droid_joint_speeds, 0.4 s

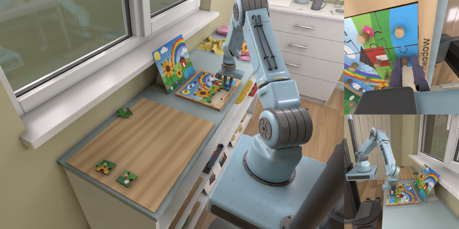R joints 48 52 -10 92 3 43 11, 381 -461 833, 0 1 -100, -100 -4 0, 17. Torso joints 530. Base. Camera 72 604 1504, 40 -67 -63, -86 -51 0

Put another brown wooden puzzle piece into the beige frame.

[-0.01, -0.03, -0.01, -0.01, -0.02, 0.05, 0.00, 0.64, 0.000, 0.000, 0.000, 0.000]
